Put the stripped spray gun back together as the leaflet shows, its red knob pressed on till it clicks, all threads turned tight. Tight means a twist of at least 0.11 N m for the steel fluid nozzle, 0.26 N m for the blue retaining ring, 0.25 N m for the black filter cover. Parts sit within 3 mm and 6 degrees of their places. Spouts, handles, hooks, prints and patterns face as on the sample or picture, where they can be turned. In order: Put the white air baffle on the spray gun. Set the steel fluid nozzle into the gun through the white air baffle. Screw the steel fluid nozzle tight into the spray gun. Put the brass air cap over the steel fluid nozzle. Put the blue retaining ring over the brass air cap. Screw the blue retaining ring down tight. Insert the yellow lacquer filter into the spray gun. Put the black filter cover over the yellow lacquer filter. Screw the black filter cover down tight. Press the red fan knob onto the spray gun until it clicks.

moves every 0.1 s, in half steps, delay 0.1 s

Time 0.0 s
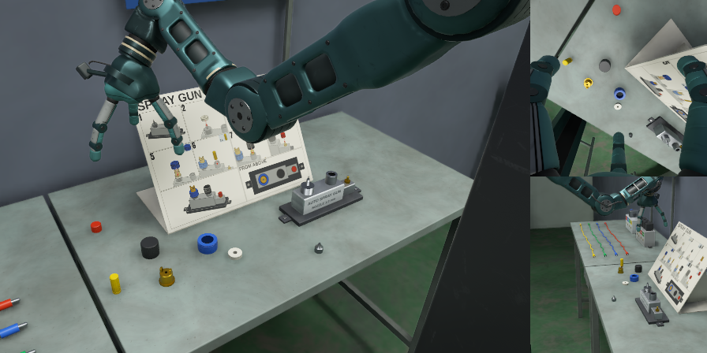C533 R445603435495600503567501574148t500416653i573542653m427542653e504570403

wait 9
R502502500
R510508498t500506500i495497500m505497500
R522518495500500502500t500512500i490494500m510494500
R541534491505502505500t500511500i490494500m510494500
R559548487508504510500t500508500i491495500m509495500
R572560485511506514500t500506500i491495500m509495500
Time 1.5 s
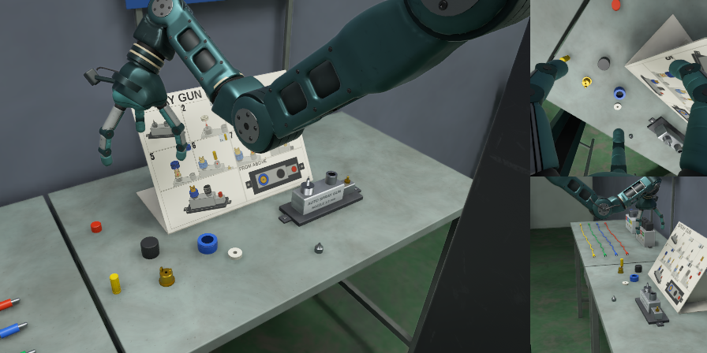C533 R450607434493600505567501574129t500427653i563537653m437537653e508575401

R576564484514508517500t500505500i491495500m509495500
R578568483514512516500t500506500i491495500m509495500
R576568484511512512500t500507500i491495500m509495500
R572572485503512503500t500508500i490494500m510494500
R571572487495512495500t500508500i490494500m510494500
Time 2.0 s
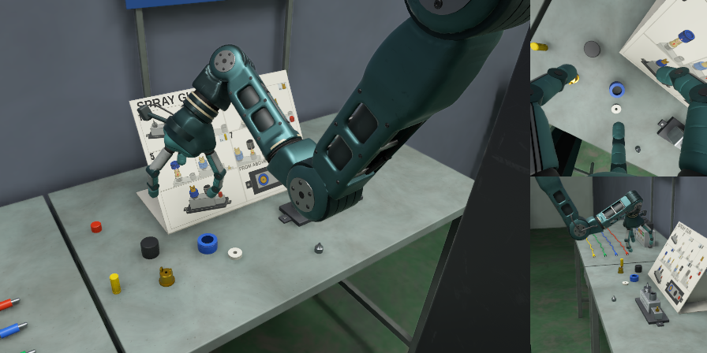C533 R469623430481597517573503568102t500437653i550529653m450529653e530594385

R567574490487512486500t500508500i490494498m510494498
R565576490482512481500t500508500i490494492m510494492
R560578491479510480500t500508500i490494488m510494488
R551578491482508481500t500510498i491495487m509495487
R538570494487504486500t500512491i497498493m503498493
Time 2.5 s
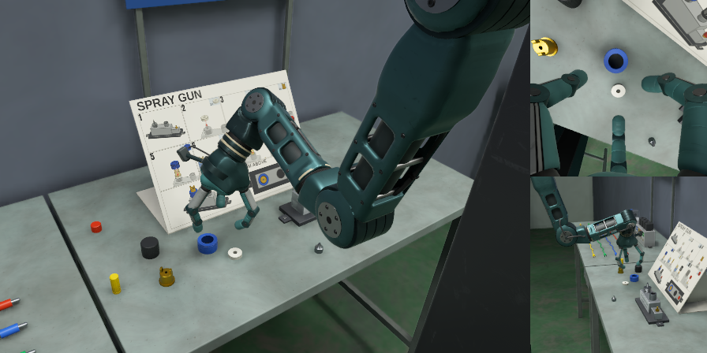C533 R487643427493600507580502560067t500450653i533519645m467519645e539598378

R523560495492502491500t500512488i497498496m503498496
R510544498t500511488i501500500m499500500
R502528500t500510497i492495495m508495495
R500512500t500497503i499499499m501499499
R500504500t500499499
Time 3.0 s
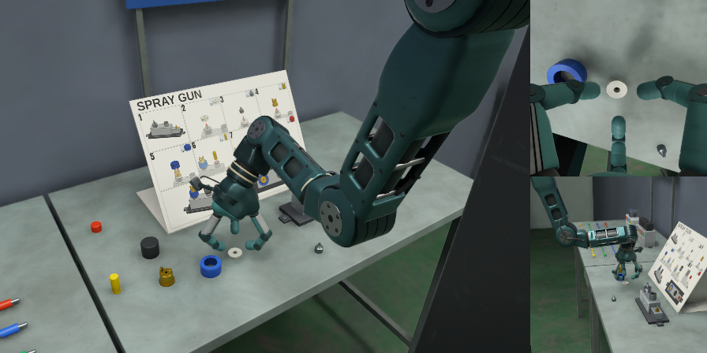C533 R493657426500600500581500558045t500469640i527515637m473515637e539598378

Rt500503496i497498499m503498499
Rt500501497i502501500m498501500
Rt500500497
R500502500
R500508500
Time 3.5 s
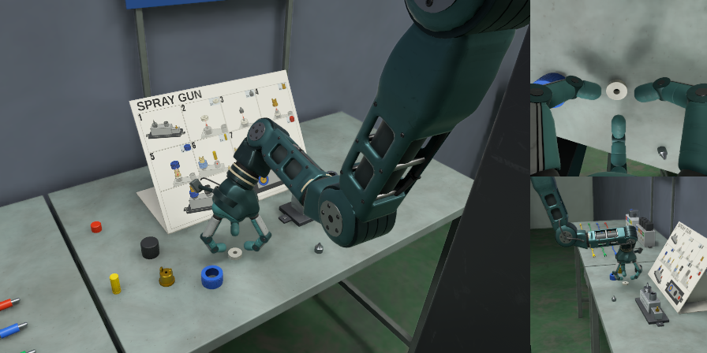C533 R493658426500600500581500558044t500468638i526515636m474515636e539598378

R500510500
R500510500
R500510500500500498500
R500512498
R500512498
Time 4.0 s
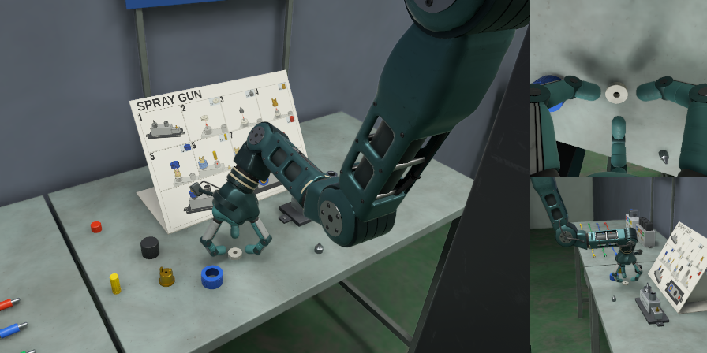C533 R493660426500600500581500558047t500468636i527516636m473516636e539597379

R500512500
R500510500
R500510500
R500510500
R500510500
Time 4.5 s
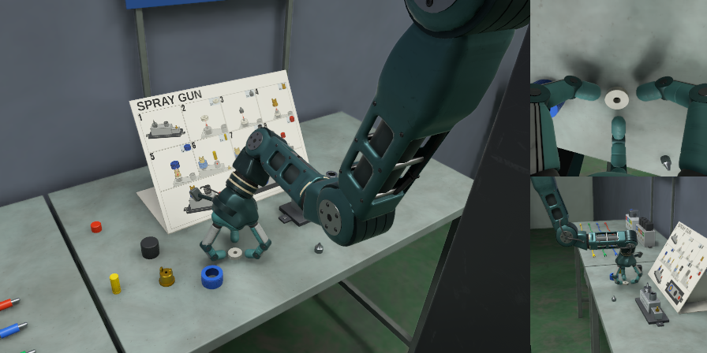C533 R493663426500600500581500558047t500468636i527516636m473516636e539597379

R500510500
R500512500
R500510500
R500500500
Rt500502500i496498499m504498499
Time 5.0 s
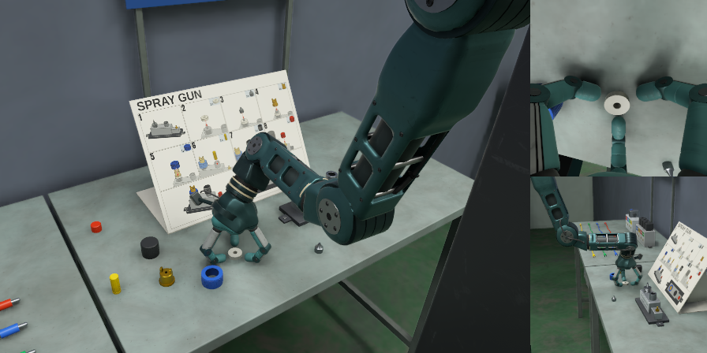C533 R493665426500600500581500558046t500469636i527516636m473516636e539597379

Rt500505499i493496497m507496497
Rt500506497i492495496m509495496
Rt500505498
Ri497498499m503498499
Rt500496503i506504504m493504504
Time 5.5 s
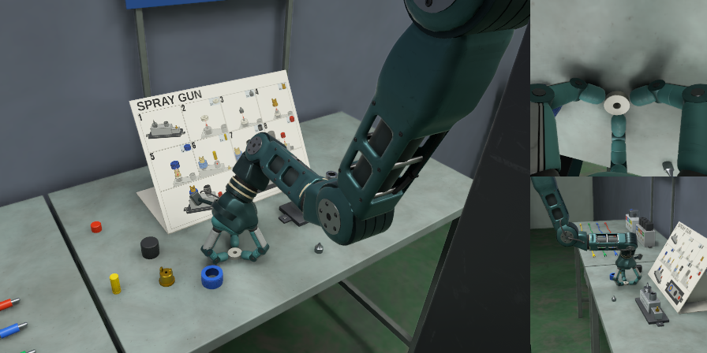C533 R493666426500600500581500558030t500474634i520511632m481511632e539597379

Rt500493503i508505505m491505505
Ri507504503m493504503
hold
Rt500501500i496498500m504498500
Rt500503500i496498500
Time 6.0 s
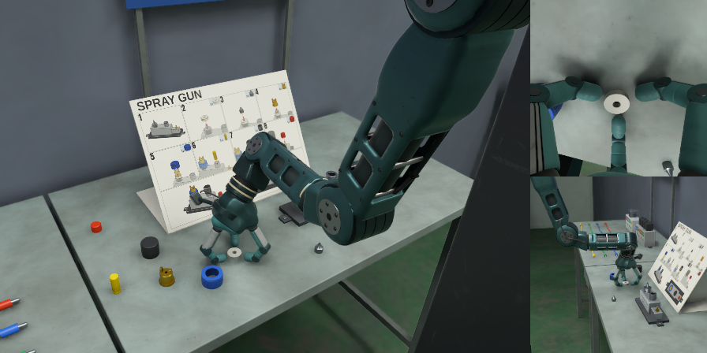C533 R493665426500600500581500558044t500469636i526515636m474515636e539597379

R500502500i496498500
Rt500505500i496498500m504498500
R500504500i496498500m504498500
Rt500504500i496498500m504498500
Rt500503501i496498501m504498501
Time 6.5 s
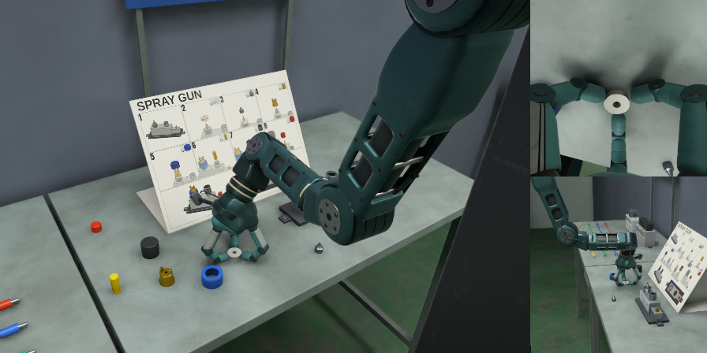C533 R493665426500600500581500558032t500475636i520512636m480512636e539597379

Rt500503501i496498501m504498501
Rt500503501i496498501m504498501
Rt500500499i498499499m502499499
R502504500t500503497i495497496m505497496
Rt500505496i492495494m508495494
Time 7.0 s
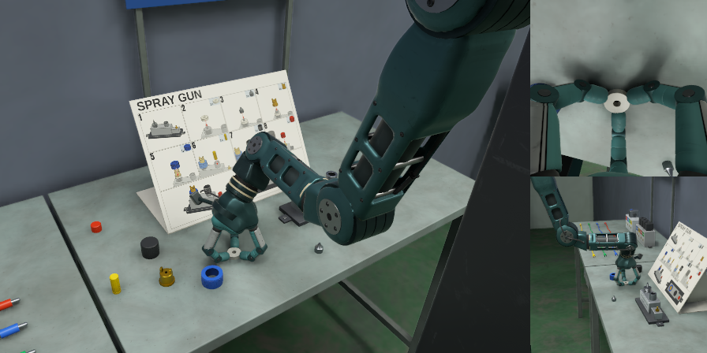C533 R493665426500600500581500558025t500477636i517510637m483510637e539597379

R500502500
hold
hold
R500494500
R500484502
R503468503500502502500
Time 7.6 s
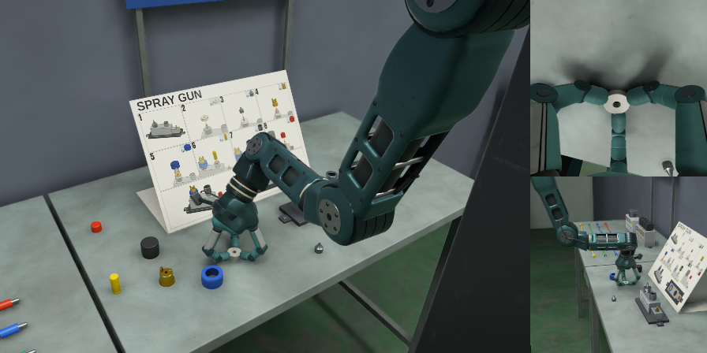C533 R493665426501600500581500558024t500478635i517510636m483510636e539597379

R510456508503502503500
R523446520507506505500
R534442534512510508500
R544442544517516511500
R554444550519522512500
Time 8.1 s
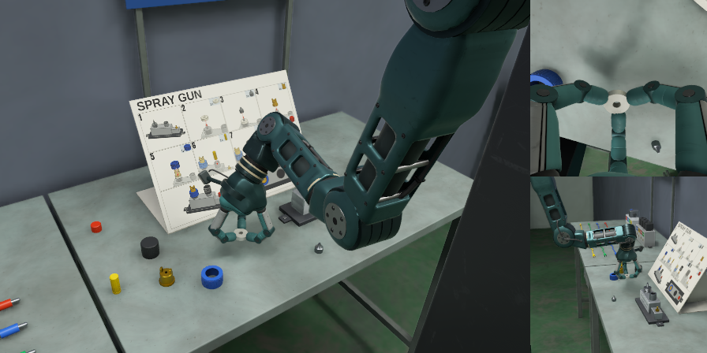C533 R497653430496600505584500555024t500478635i517510636m483510636e542598377

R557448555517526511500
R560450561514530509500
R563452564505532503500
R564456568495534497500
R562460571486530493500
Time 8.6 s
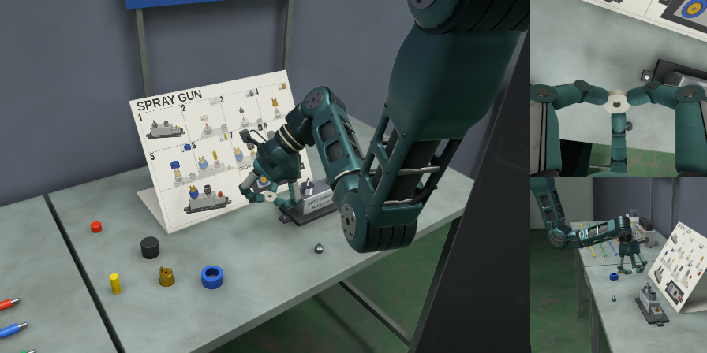C533 R512639445491598519594502533024t500478635i517510636m483510636e547599377

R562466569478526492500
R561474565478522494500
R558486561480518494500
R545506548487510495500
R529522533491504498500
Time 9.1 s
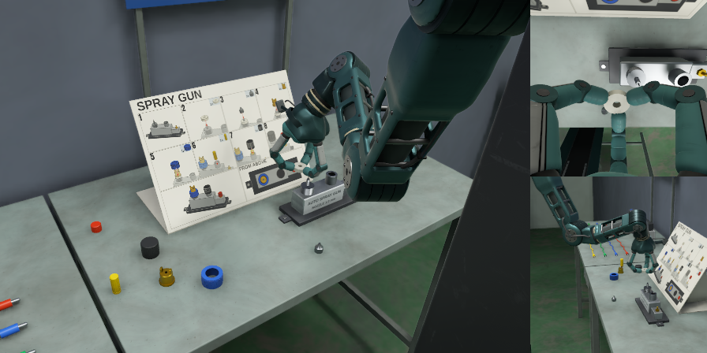C533 R528632462499600504599501510024t500478635i517510636m483510636e549591398

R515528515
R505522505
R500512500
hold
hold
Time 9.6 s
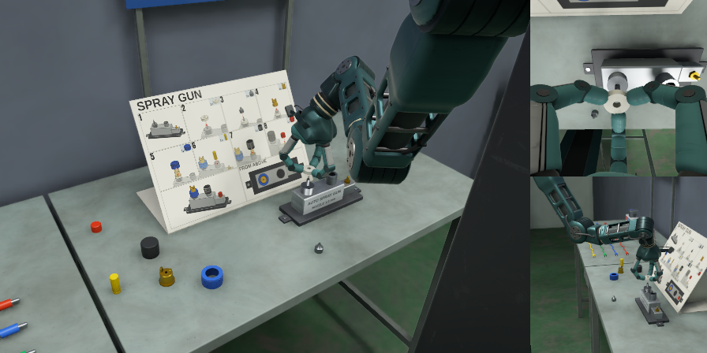C533 R532637467500600500600500508024t500478635i517510636m483510636e551588403

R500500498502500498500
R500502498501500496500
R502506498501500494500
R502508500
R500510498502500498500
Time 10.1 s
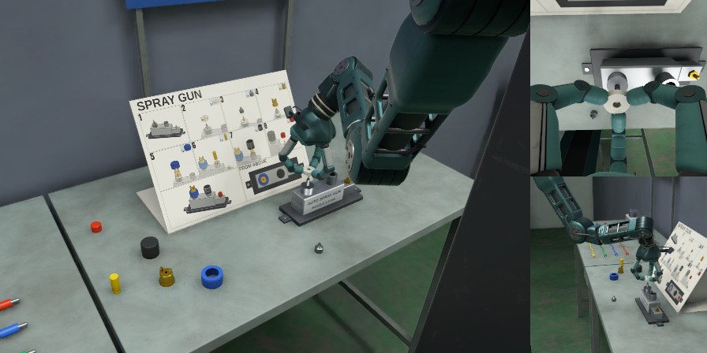C533 R533638466503600500600497508024t500478635i517510636m483510636e550588402

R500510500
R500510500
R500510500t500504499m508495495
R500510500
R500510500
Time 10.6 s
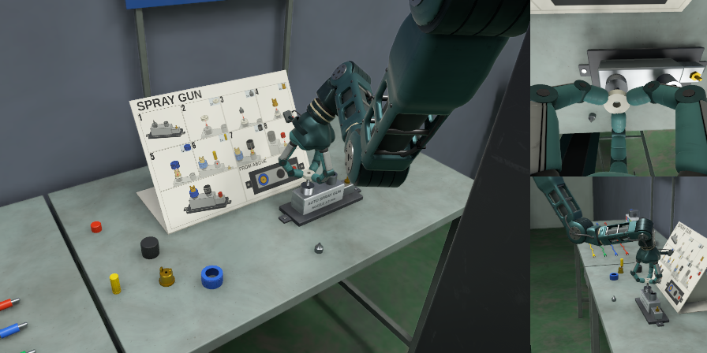C533 R533640466504600501600496508024t500478635i517510636m483510636e550589402

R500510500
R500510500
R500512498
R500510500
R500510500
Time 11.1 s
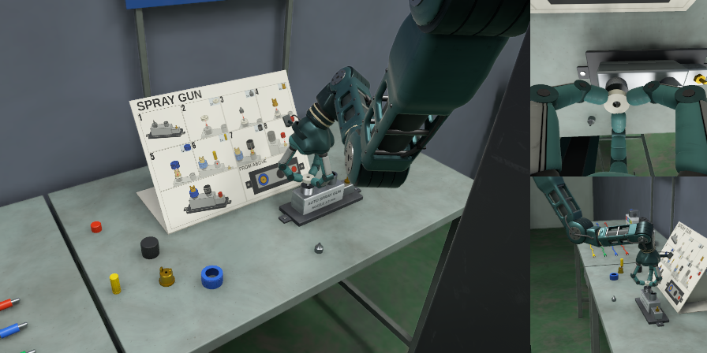C533 R533643466504600501600496508024t500478636i517510636m483510636e550589401

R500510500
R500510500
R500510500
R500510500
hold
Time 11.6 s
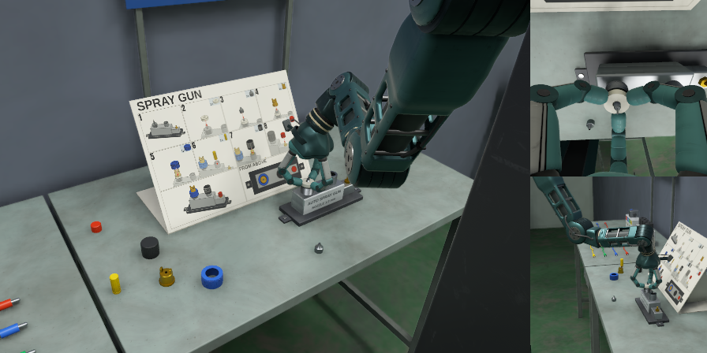C533 R533646466504600501600496508024t500478636i517510636m483510636e550589401

hold
Rt500503499i494496496m506496496
R500502500t500501500i498499499m502498499
Rt500499500i501500500m499500500
Rt500499500i501501500m499501500
Rt500498500i502501500m498501500
R500500498t500497500i502501500m498501500
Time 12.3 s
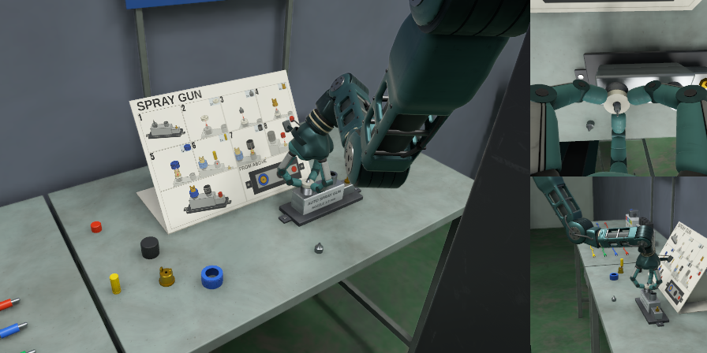C533 R533646466504600501600496508027t500476636i518510636m482510636e550589401

R500498498t500494500i506504500m494504500
R500494500t500493500i508505500m492505500
R500486500t500496500
R500474498
R501454487502502502500t500500501
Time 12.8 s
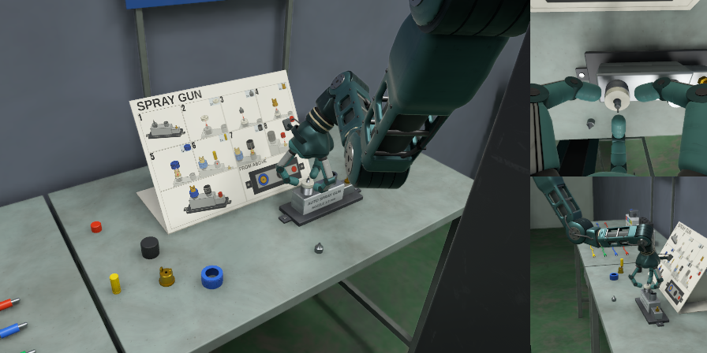C533 R533644466504600501600496508044t500469636i526515636m474515636e550589401

R504440472504502501500
R508460441507504503500
R512494412507504505500
R514528401505506505500
R513546405498506502500
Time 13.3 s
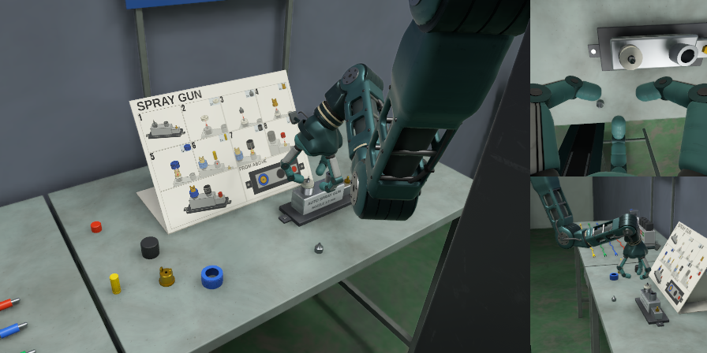C533 R535636452501600506600499505045t500469637i527515636m473515636e551595389

R511558416492506502500
R511562426490506500500
R508562443492504500500
R506556460494502499500
R504542479
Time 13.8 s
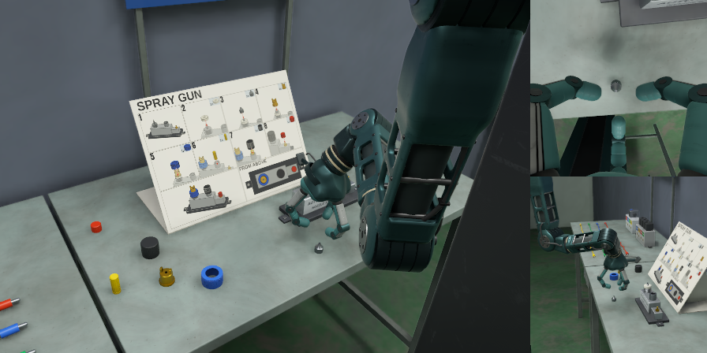C533 R537652433500600501600500501045t500469637i527515636m473515636e551600368

R501528494
R500516500
hold
hold
hold
R502508500t500506500i496498501m504498501
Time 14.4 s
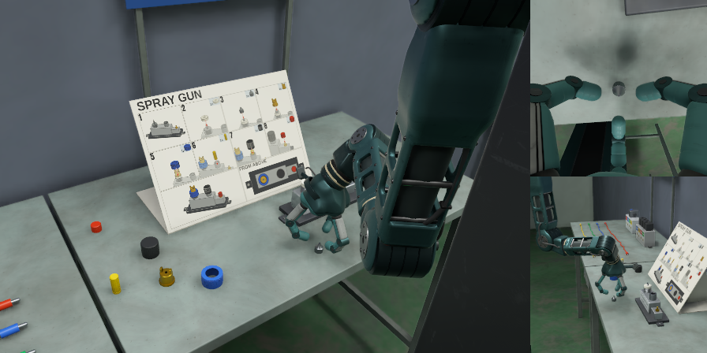C533 R537657431500600500600500500045t500469637i527515636m473515636e551601365

R502520500
R500530500t500505500i496498500m504498500
R500536500t500503500i495497500m505497500
R500530500t500503500i495497500m505497500
R500520500t500503500i495497500m505497500
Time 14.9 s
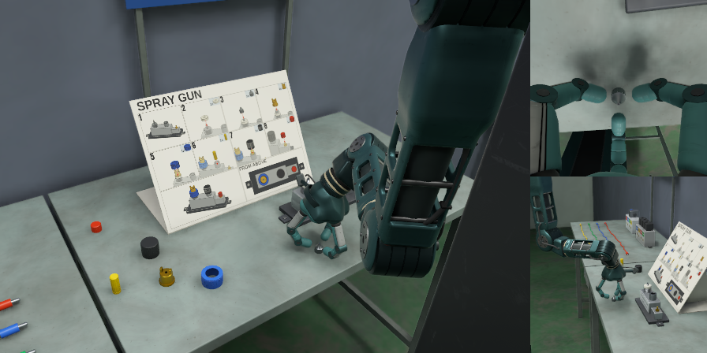C533 R538663431500600500600500500034t500475637i522513637m478513637e551601365

Rt500503500i495497500m505497500
R500502500t500503500i495497500m505497500
Rt500504500i495497500m505497500
Rt500504500i495497500m505497500
Rt500504500i495497500m505497500
